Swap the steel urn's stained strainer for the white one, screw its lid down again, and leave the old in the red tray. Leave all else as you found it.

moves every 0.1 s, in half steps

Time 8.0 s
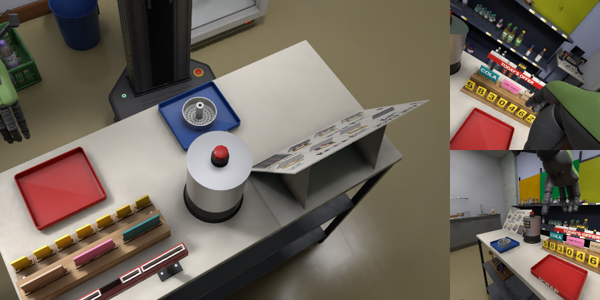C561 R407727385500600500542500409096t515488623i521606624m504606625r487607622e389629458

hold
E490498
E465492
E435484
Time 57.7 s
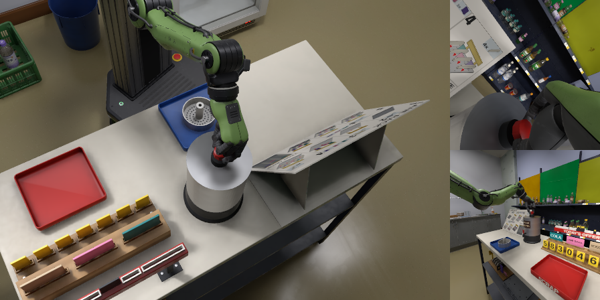C561 R519737372469592476560499420014t516528624i515569625m507544563r490542557e473715456

R500506514448420548500t499514496m500501499r499501499
R499506512449436538500
R499504508463458524500
R499502506481480510500
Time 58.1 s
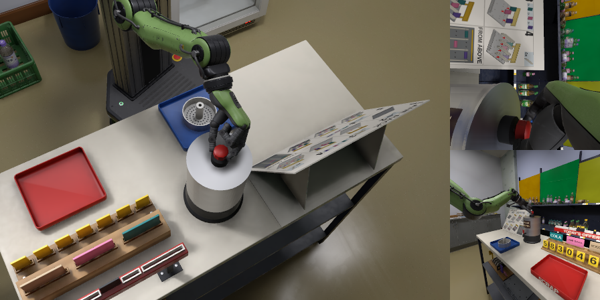C561 R519737373468566432590500457014t516528624i515569625m507545562r489543556e463726463

hold
hold
hold
R500498500504504498500t499507498i501491498
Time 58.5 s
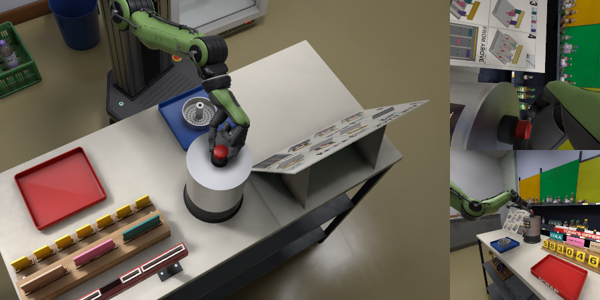C561 R519738373469564430591500460014t515528624i515569625m507545562r489543556e462727464

R500496500511510495500t500499500i500499500
R500494496528530485500t500499500i500501500
R501494490544552471500t500498500i500503500
R499492488551572458500t500496500i500503500
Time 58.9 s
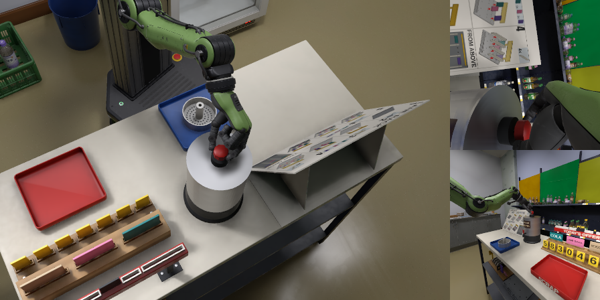C561 R519737373465580451581499441017t515526624i515571625m507545562r489543556e469721459

R497494488548584449500i500503500
R493494491539592442500
R491496493527596441500t500497500i501500500m500499504r500499504
R488496497513596437500i500499500m500499506r501498506
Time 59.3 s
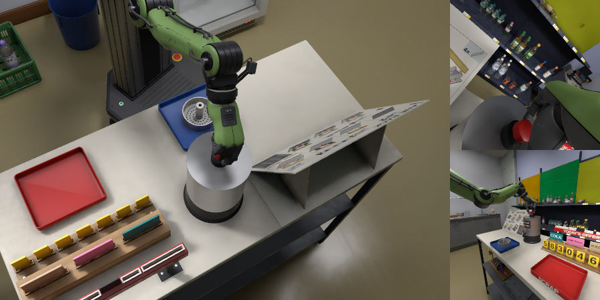C561 R519737372486599496527500404022t515522624i515574626m507544563r489542557e475711453

R488498501503594436500m500500507r501497507
R490502503494586435500m500500506r500499505
R489502505486572434500m500500505r500500504
R491504507479554441500m500500502
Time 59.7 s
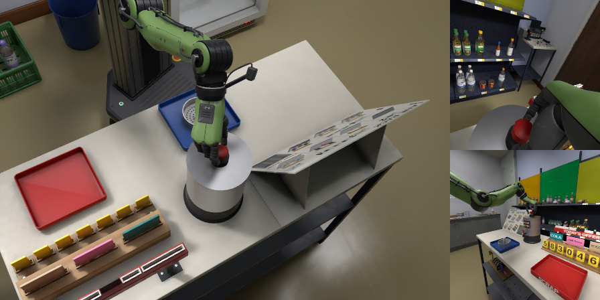C561 R518737372530595488465499406023t515521624i515573626m507544572r490540564e467717456

R493504507478534449500m500500502
R496502504485518470500r500500501
R500500500495506489500
hold
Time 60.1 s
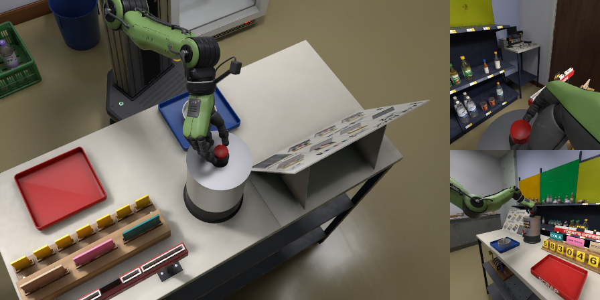C561 R518737373548583472450500413023t515521624i515573626m507543574r490540566e459723459

R504502500500500500500
hold
Rt500503500i500495500
Rt500504500i500494500
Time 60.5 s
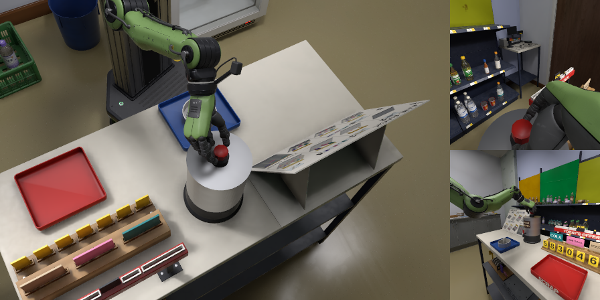C561 R518737373549583472450500413022t515521624i515572626m507544574r490540566e459723460

Rt500504500i500494500
Rt500503501i500499500
Rt500503500
Rt500500499i501496499
Rt500506499i501489498m500500499r500500499
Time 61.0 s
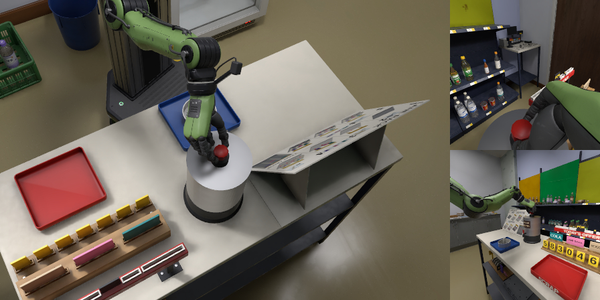C561 R518737373549583472450500413016t515525624i515570626m507544574r490540566e459723459

Rt501512497i502483496m500500497r500500497
R502498500502498504500t502516496i503481495
R504496498511486523500t501516496m500500497r500500497
R508494497521470547500i503482495m500500497r500500497
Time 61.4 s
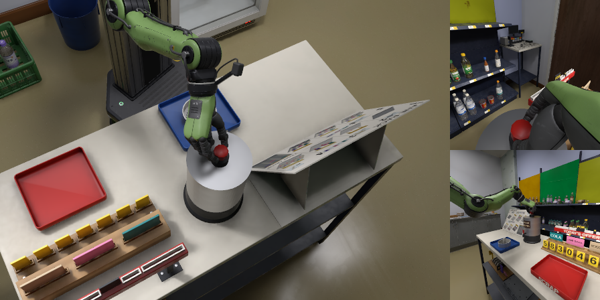C561 R518737372543587477454499411014t516526624i516567626m507544570r490540563e461721458

R513494495523446563500m500500497
R513496495518424571500m500500497r500500497
R512498499508410571500
R512498503496404566500m500500497r500501497
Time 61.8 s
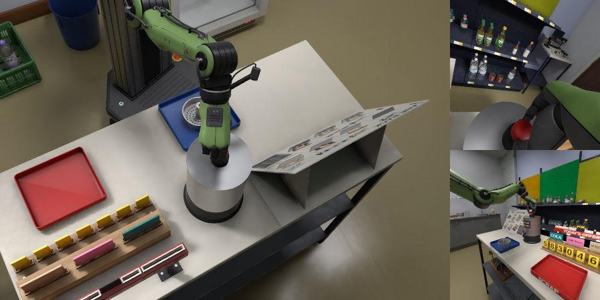C561 R518737372502600499503499400014t515527624i516568626m507544567r490540559e473712453

R509500509485402563500
R507502513473404561500
R504504515459406558500i502481494m500501498r500501498
R502506516449412554500
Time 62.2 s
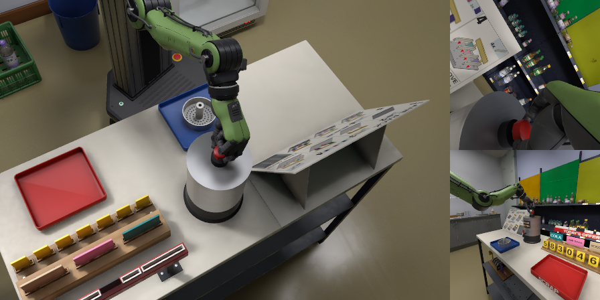C561 R519737372467589469567499426014t515527624i515568626m507544564r490542557e472717457

R498506516448428544500
R497506512454446531500
R497504508470468517500
hold
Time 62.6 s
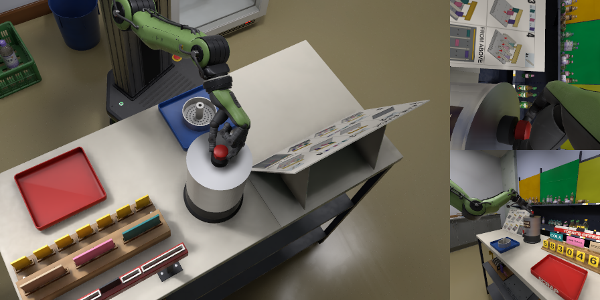C561 R519737373469565431591500459014t516527624i515568626m507545563r490542556e462726463

hold
hold
R500498502504504498500t500508498i501490498
R500496500511510495500t500501500i500500501
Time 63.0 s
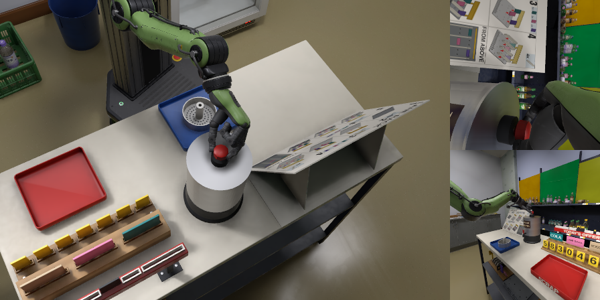C561 R519737373469565431591500459015t516527624i515568626m507545563r490542556e462726463

R498494496528530483500t500498500i500501500
R499494492544552469500t500497500i500502500
R499494488551572458500t500496500i500502499
R495494487548584449500t500495500i500504499m500499503r500499503
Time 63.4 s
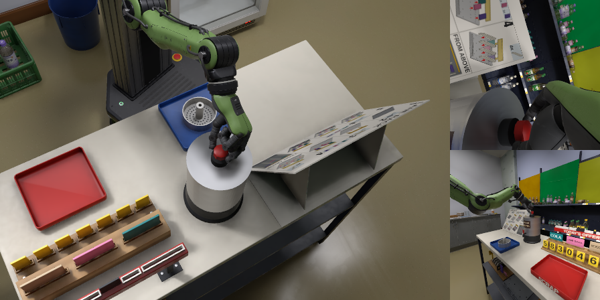C561 R519737373466587464571499430019t515524624i514572626m507545563r490542556e471718457

R493494491539592442500m500500506r500499505
R491496493527596441500i501501500m500500506r500499506
R488496497513596437500m499500506r500499506
R488498499503594436500i500499500m499499505r500499505
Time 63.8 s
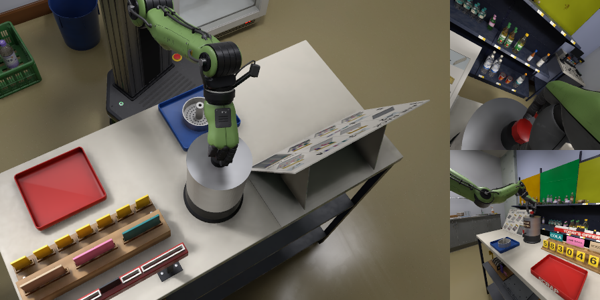C561 R518737372497600499510499400024t515521624i515574625m507544570r490541562e474711453

R490502503494584435500
R489502505484572434500m500500502
R491504507479554439500r500500501
R493502507480534449500
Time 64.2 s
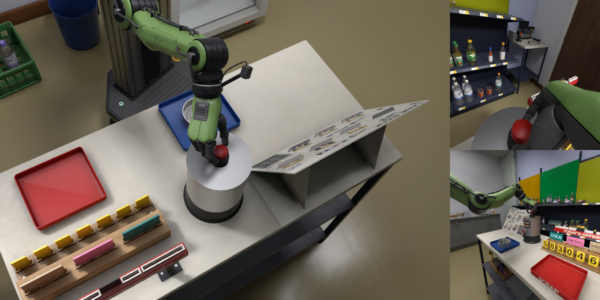C561 R518737372539590481457499410023t515520624i515574625m506543573r490540566e464720457

R496502504487518470500m500500501
R500502502495506489500
hold
hold
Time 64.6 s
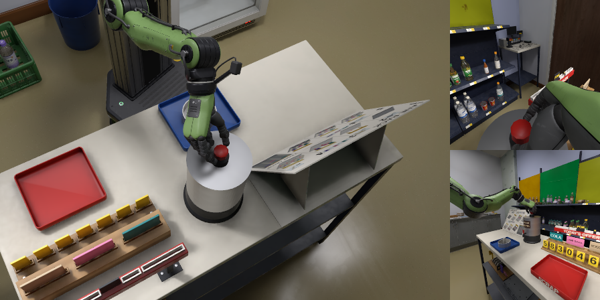C561 R518737373548583472450500413023t515520624i515574625m506543574r490540566e459723459

hold
hold
Rt500504500i500495500
hold
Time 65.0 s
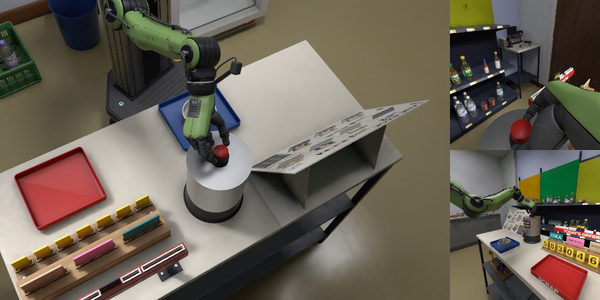C561 R518737373548583472450500413022t515521624i515573625m506543574r490540566e459723459

Rt500504500i500495500
Rt500504500i500495500
Ri500499500
Rt499500500i500498500
Rt500506499i501492498m500500499r500500499
Rt501512497i502485496m500500497r500500497
Rt501516496i502482495
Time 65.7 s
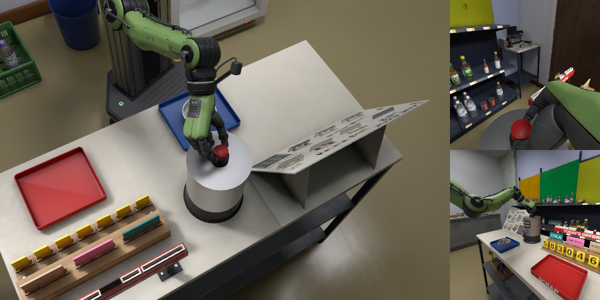C561 R518737372548583472450500413014t515527624i515568625m506543572r490540564e459723459

Rm500500497r500500497
R504498500505492513500t501516495i502483495m500500497r500500497
R506496497516480534500m500500497r500500497
R509494495522460557500m500500497r500500497
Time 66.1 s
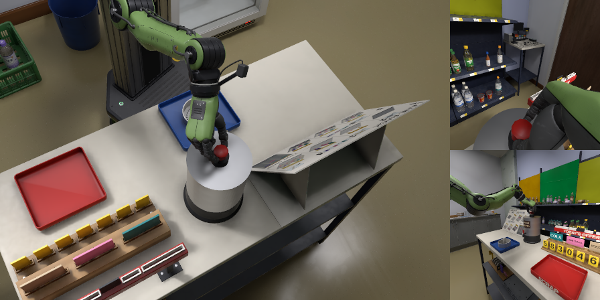C561 R518737372536592483460499409014t516527624i515568625m506543568r490540560e463720458

R513494493522434569500m500500497r500501497
R512496497514416572500
R512498501502406569500m500500497r500501498
R509500505490404565500
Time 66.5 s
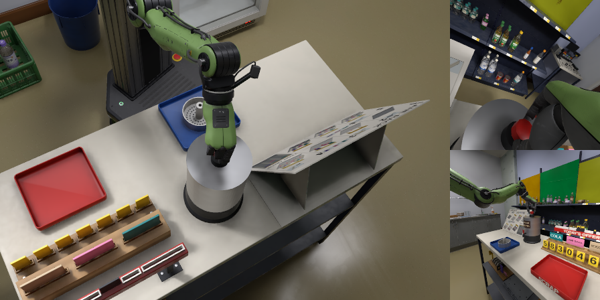C561 R518737372490599497521499402014t516527624i515568625m506543565r490541557e474711453

R509500509479404562500
R507502513467406559500t500515496i503482495m500501499r500501499
R502504514453408557500
R500506516448420548500
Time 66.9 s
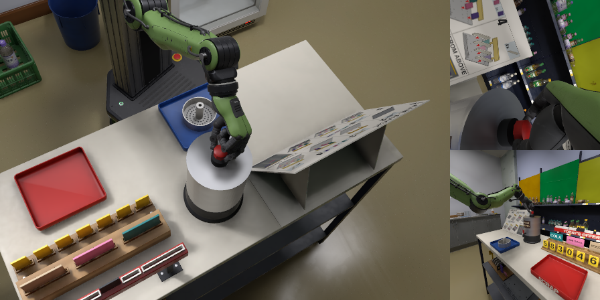C561 R519737372465582455578499437014t516528624i515568625m506544563r490542556e471718458

R498506514449436538500
R499504510461458524500
R499500506481480510500
hold
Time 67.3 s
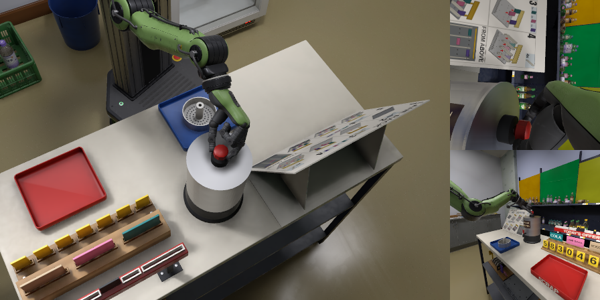C561 R519737373469564430591500459014t516527624i515568625m506544563r490542556e462726463

hold
R500498502504504498500t499511497i502486496m500501499r500501500
R500496500511510495500t500504499i501495499m500500499r500501500
R500494498528530483500t500499500i500501500m500499500r500499500
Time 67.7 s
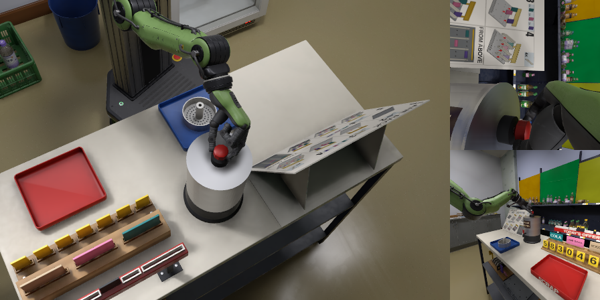C561 R519737373467569436589500454015t515527624i515569625m506545563r490543556e463726463

R501492494544552471500t500498500i500502500m500499501r500499500
R499492490551572458500t501497500i500503500
R495494487548584449500t501496500i500503500
R491494489539592442500
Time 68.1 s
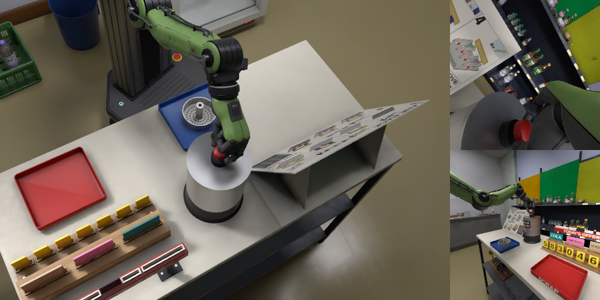C561 R519737372473595483552499415021t516523624i515573625m506544564r490542556e474715455

R489496493527596441500
R488496497513596437500t499499500m500500504r500499504
R490498499503594436500t499498501m500500506r500499505
R492502503494586435500m500499507r500498506
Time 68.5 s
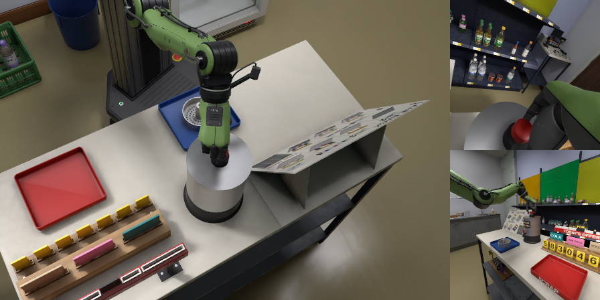C561 R518737372514599497485499401023t516521624i515574625m506544568r490541560e472713453

R489504505486574434500m500500506r500499506
R489504507479554439500m500500504
R491502505478534449500
R496502504485516470500m500500501r500500501
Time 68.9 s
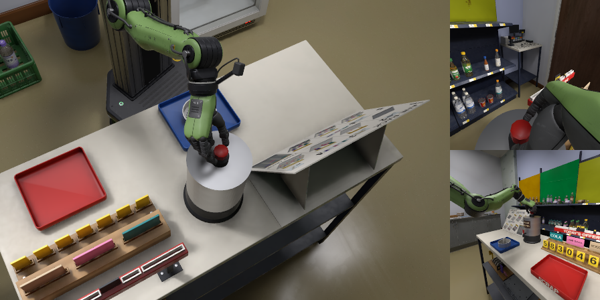C561 R517737372547584473451500413024t515520625i515574626m506543573r490540565e460722459

Rm500500501
R504500500
R504500500500500500500
hold
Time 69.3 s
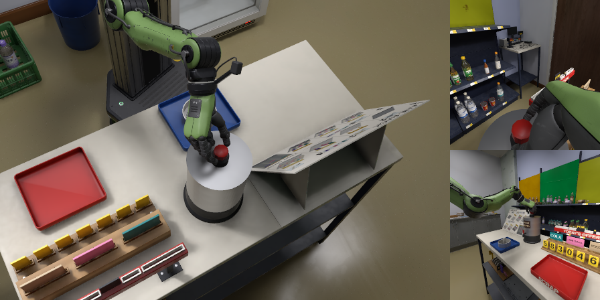C561 R518737372549583472451500413023t515520625i515574626m506543574r490540566e459723459

Rt499505500i500495500
Rt499506500i500494500
Rt500506500i500494500
Rt500501500i500498500
Rt501505498i501494498
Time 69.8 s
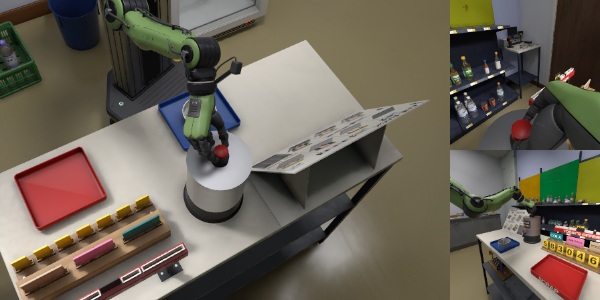C561 R518737373549583472451500413016t515526625i515570626m506543574r490540566e459723459

Rt501512497i502487497m500500497r500500497
R500500500502498504500t502517495i503483495
R504498498511488523500m500500497r500500497
R509494495521470547500i502484495m500500497r500500497
R513494493523446565500t500516496m500500497
